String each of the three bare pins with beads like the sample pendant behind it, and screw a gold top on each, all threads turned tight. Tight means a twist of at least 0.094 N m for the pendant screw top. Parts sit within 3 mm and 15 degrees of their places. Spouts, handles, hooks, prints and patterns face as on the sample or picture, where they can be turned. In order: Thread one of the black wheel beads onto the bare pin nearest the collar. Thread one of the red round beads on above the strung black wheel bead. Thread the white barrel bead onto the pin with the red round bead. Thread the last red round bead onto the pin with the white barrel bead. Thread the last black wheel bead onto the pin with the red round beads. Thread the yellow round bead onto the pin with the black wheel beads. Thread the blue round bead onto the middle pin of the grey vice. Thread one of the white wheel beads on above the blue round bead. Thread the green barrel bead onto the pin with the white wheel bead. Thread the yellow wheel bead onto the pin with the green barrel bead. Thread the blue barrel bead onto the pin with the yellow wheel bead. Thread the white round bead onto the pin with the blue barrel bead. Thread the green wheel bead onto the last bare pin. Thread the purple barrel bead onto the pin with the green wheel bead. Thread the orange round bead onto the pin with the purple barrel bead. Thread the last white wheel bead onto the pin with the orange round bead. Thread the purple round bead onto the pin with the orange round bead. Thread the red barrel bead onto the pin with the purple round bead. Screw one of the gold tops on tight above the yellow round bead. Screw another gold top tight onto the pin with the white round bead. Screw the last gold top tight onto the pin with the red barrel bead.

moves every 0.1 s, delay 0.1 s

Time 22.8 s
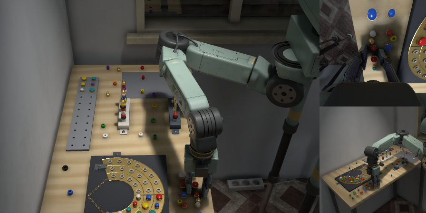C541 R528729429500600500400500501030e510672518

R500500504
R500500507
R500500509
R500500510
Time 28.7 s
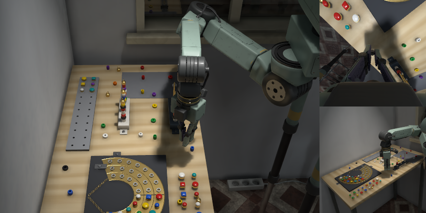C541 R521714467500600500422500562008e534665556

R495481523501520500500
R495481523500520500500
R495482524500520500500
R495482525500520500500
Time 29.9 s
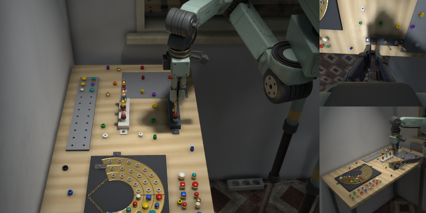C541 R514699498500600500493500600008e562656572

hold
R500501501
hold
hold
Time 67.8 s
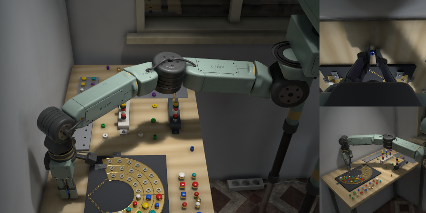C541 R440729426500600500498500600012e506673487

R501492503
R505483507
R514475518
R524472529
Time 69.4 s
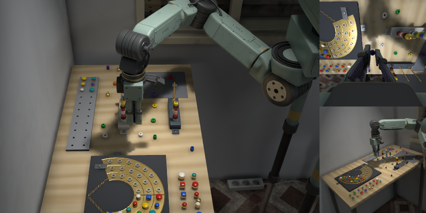C541 R485702476499600500497500600012e534655551

R540494546500499499500
R539495545
R538496544
R536498543e550507526
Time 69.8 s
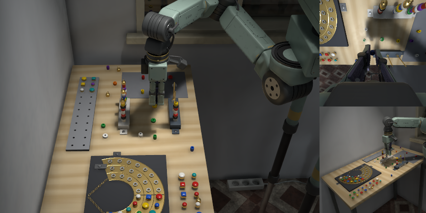C541 R501700495499600499496501600012e552657567

R528500534e545499518
R520502524e537492510
R511502514e522492504
R505502507
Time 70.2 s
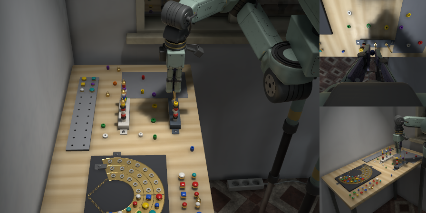C541 R512699509500600499496501600012e571657576

hold
hold
hold
R500503501
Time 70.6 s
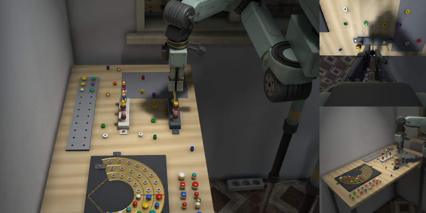C541 R514700511500600500496500600012e574656576

R500507501
R500508500
R500509500
R500516500
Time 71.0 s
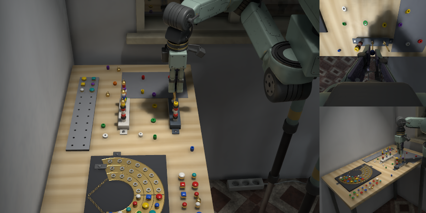C541 R514702511500600500496500600012e574658577

R500525500
R500533500
R500536500501500501500
R500529500
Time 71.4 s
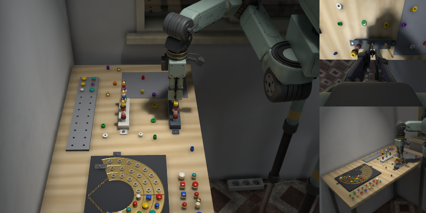C541 R514712511500600500496500600012e573662578

R500518500
R500508500
hold
hold
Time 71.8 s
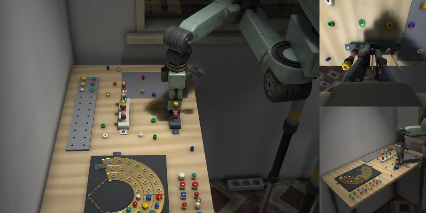C541 R514720511499600500496500600012e573666579

hold
R500499500500500500515
R500497500
R500491500
R500482500500501500500
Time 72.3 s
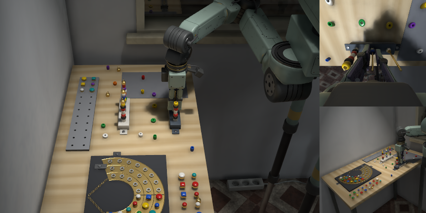C541 R514720511499600500496500600017e573666579

R500469500500504500500e503481496
R500459500500506499500
R501457503500506499500
R502463508500506500500
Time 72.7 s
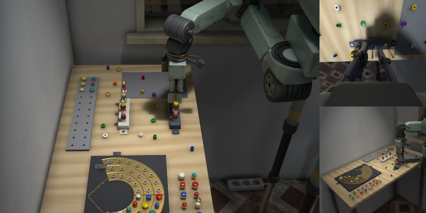C541 R514709511500600500500500600027e574660577

R503474518500506500500
R503483527500506500500
R501496538500506500500
R499507545500507500500e529509507
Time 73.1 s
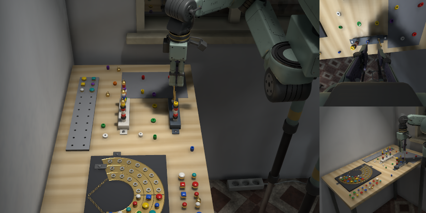C541 R515696517500600500509500600027e579656577

R497518547500508500500e533499503
R497525546500508500500e530500502
R497532543501508500500e522512505
R497537540501508500500e516519506
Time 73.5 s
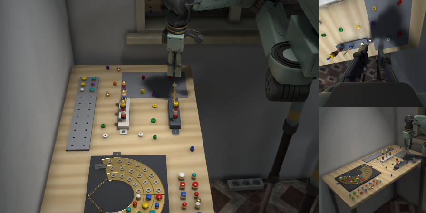C541 R514702536500600500520500598027e592658579

R498539535500508500500
R500537528500507500500
R502530518501505500500
R502522510501503500500
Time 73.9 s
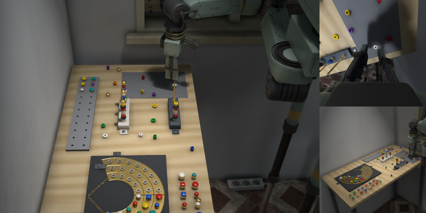C541 R513718551500600499530501595027e598666582

R501512504
R501506502
hold
hold
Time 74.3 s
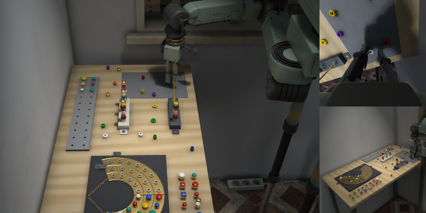C541 R514724554500600500533500595027e599669582

hold
R501498497500501500500
R502497495500502501500
R502499494
R501502495500501500500
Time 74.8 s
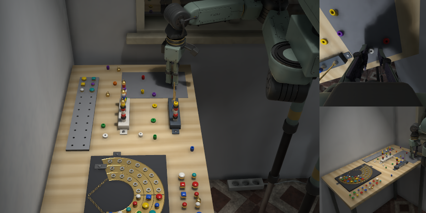C541 R514724553500600500534500594027e600669582

R500503496
R500502498
hold
hold
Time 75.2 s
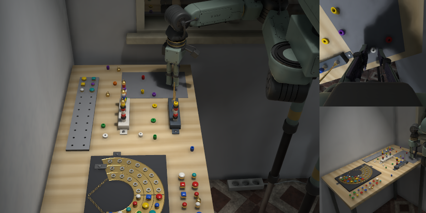C541 R515724551500600500535500594027e599669582

R501505500500501500500
R501509500
R501511500
R501510500
R501507500
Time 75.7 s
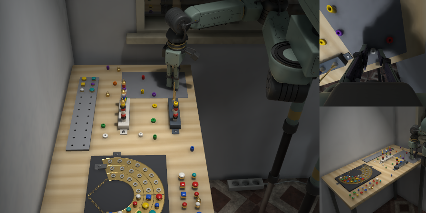C541 R515727551500600500535500594027e600670582

hold
hold
R499500500500500500473
hold
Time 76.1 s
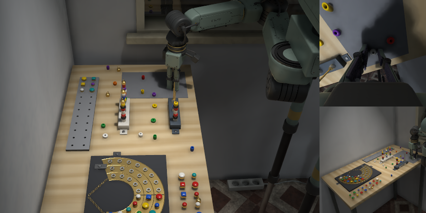C541 R515729551500600500535500594027e600671583

hold
hold
hold
hold
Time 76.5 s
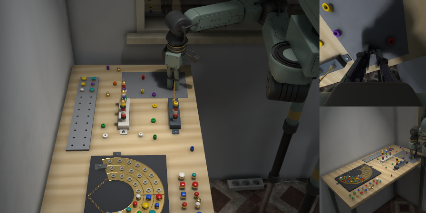C541 R515729551500600500535500594016e600671583

hold
hold
R500491497500499500500
R500481493500497500500
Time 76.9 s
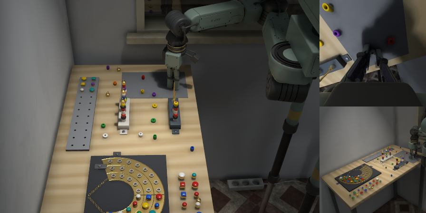C541 R515729551500600500535500594015e600671583

R500467483500493500500
R499457474500490500500
R499453468500488500500
R498453464499487499500
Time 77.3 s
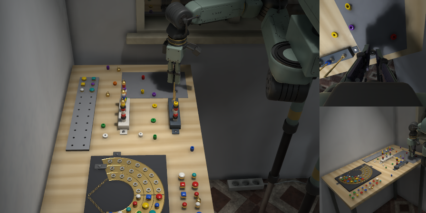C541 R515717545499600501527500596015e597665582

R498458460499487499500
R498465456500488499500e473476491
R498479452500488500500e472479490
R498491451499489500500
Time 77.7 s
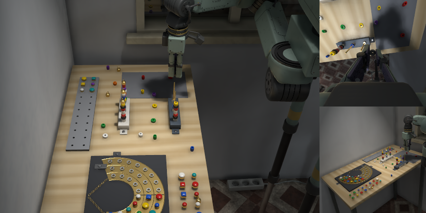C541 R514700529500600500510500600015e588656579

R499503461499492500500
R499508473499494500500
R500508485
R500506493
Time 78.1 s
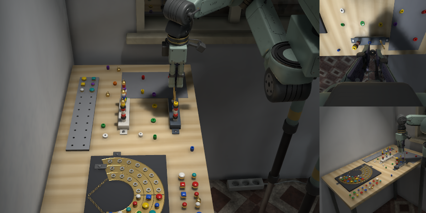C541 R514699513500600500497500600015e577652575

hold
hold
hold
R499503500
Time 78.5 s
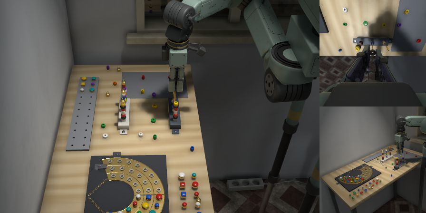C541 R514700511500600500496500600015e576652575

R499506499
R499508499500499500500
R500508500
R500512500
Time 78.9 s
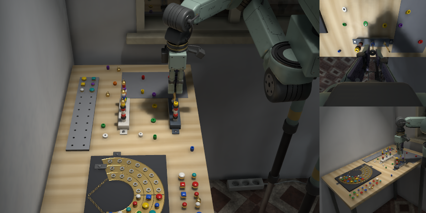C541 R513703511500600500496500600015e575653576

R500519500
R500528500
R499532500e499510503
R500527499e498509502
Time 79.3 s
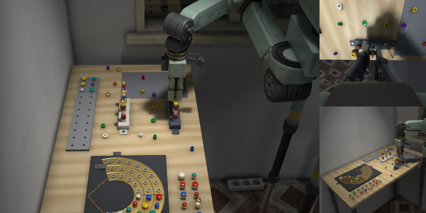C541 R514712511500600500495500600015e575657577

R500516499e499505501
R500507499
R499502500
hold
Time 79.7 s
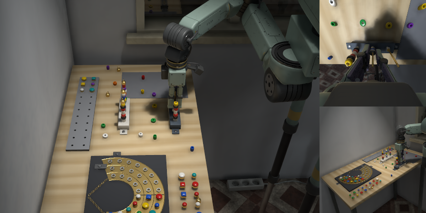C541 R514718511500600500495500600015e575659577

hold
R499499500500500500512
R499497500
R500489500
R500479500
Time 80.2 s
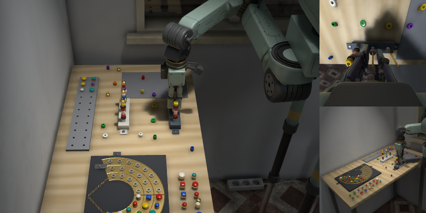C541 R513717511500600500495500600024e574659577

R500469500500501500500
R499465499
R493469496
R486478491
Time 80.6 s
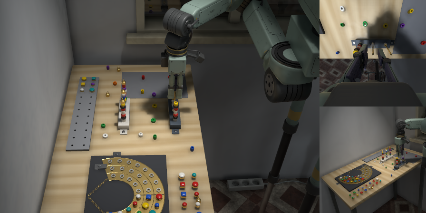C541 R513704510500600500496500600027e575655576

R480491481
R477503472
R477519463500501500500
R479531459e452515483
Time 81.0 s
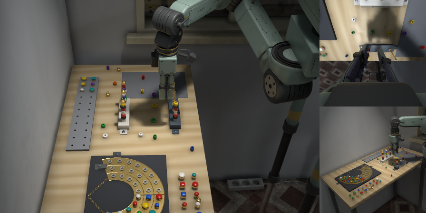C541 R505702502500600500496500600027e565651571

R484539460e454523484
R488541463e461521484
R493534473500501501500
R496526481
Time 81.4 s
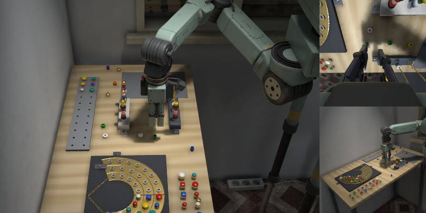C541 R498717486501600500497500600027e547657564

R498516491
R499508496
hold
hold
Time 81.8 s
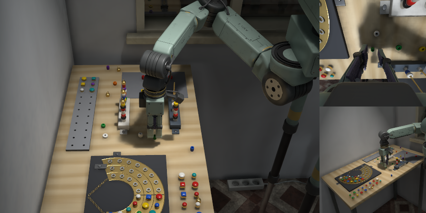C541 R498723482500600500498500600027e542659561

hold
R501506500
R501512500
R501514500
R500512500
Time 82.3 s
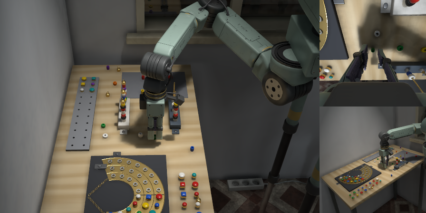C541 R498726482500600500498500600027e542661561

R500508500
R500504500
hold
hold
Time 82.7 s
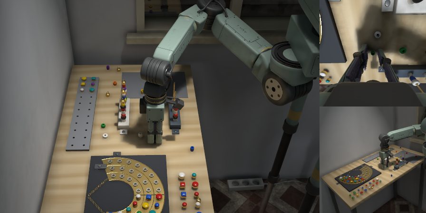C541 R498729482500600500498500600027e541662562

R500500500500500500473
hold
hold
hold
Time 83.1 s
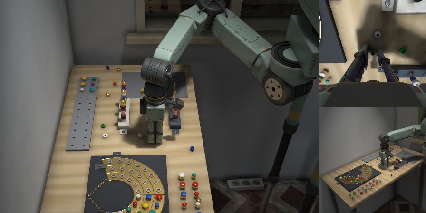C541 R498729482500600500498500600020e541662562

hold
hold
hold
hold
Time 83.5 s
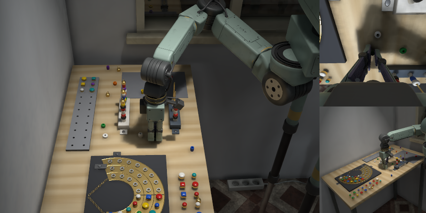C541 R498729482500600500498500600008e541662562

hold
hold
R501492502
R502482505
R506468511500499500500
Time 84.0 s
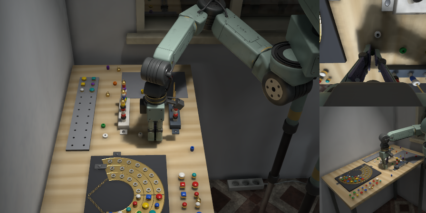C541 R498728483500600500498500600008e541662562

R510459518
R513453524
R515454528
R518458531500499499500
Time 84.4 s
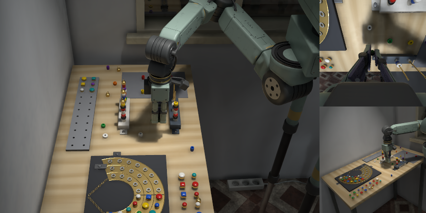C541 R502713489499600500497500600008e550656566

R520463534
R520476534
R519489532
R515501526
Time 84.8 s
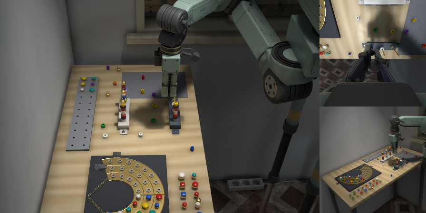C541 R509698502499600499496500600008e565654572

R510508519e520507509
R505508509500499500500
R502506504
hold
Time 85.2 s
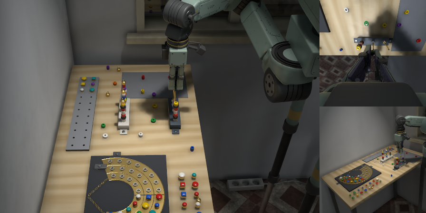C541 R514699510500600499496501600008e573657576

hold
hold
R500503500
R500506500
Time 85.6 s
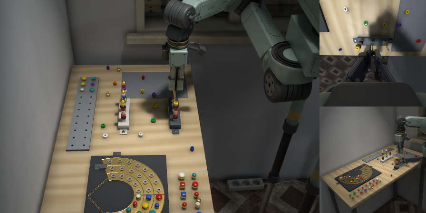C541 R514700511500600500495500600008e574657577

R500508500
R500508500501501500500
R500511500
R499515500500500500500
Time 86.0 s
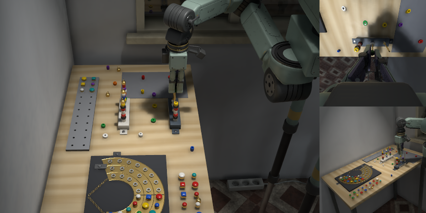C541 R514703511500600500496500600008e573658577

R500523500
R500527500
R500524500
R500514500
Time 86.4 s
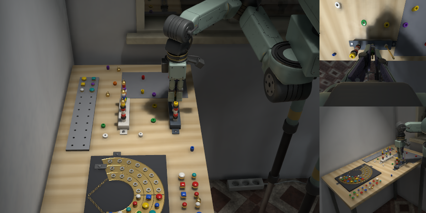C541 R514713511500600500496500600008e573663578

R500506500
hold
hold
R500500500
R500500500500500500518
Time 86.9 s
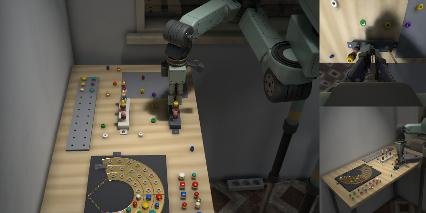C541 R514715511500600500496500600008e573665578

hold
R500498500
R497494500500502500500
R493490500500505500500
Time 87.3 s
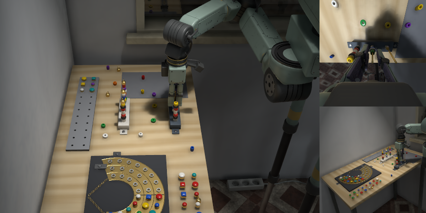C541 R514715511500600500496500600025e573665578

R489489501500511500500
R486491503500516500500
R484496505500519500500
R484500506500519500500e495490495
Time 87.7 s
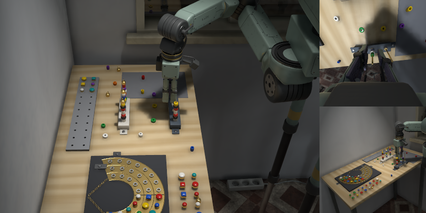C541 R509711512500600500513500599026e571661577

R485504508500519500500e497491496
R487508509500519500500
R490510510500519500500
R491511511500519500500
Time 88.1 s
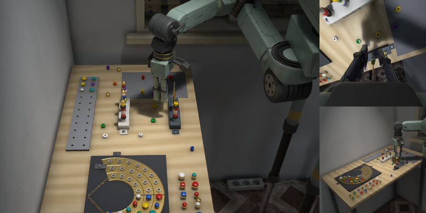C541 R503713515501600500540500592026e569658576

R492511511500519501500
R492512511500519501500
R492513510500519500500
R492513508501518500500
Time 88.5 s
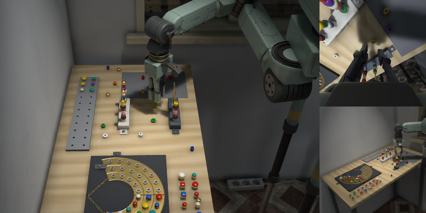C541 R499718519500600500563500577026e570658576

R493515505501518500500
R495514503500516500500
R498511502500510500500
R500506501
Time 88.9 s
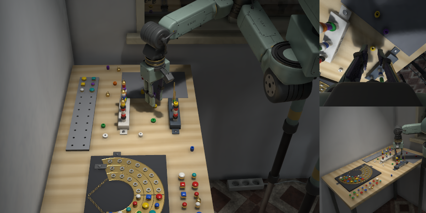C541 R497724521501600500580499560026e569659576

hold
hold
hold
R500504500
R500509500
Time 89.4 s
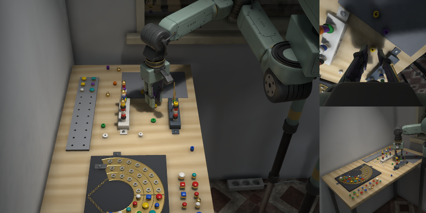C541 R497725522500600500581499559026e569660576

R499511500
R499509500
R500506499
R500503499
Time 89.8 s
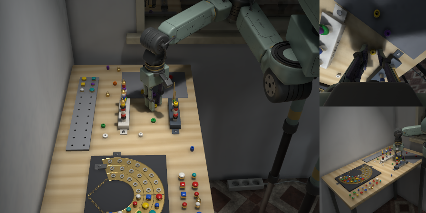C541 R497729522501600500581499559026e568661576

R500501500500500501500
hold
hold
R500500500500500500473
